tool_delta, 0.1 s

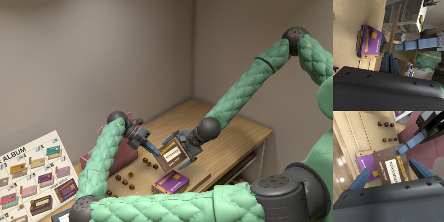R 11 922 1212, -67 72 17, -53 -63 57, 110. L -59 920 1228, 75 61 -23, 48 -76 -44, 2. Camera 1942, -1 51 86, 100 2 0

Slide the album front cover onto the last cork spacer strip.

R500502495500502493500 L504502503499500500498
